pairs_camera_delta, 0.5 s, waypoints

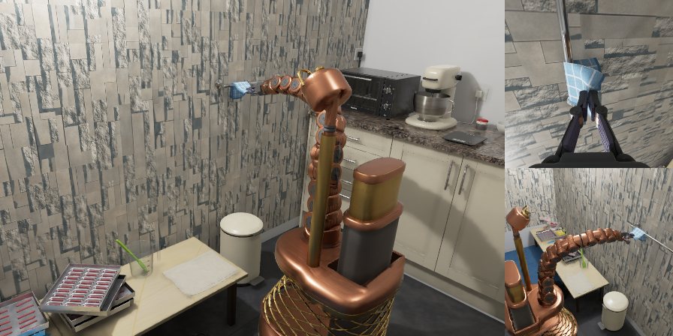R -14 -404 2089, -68 -3 74, 14 98 17, 4. Camera 1196, 5 -93 -37

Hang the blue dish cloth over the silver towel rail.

position x=+0 y=+0 z=+0 rotation rx=-0.1 ry=+0.0 rz=+0.0 grip=+47
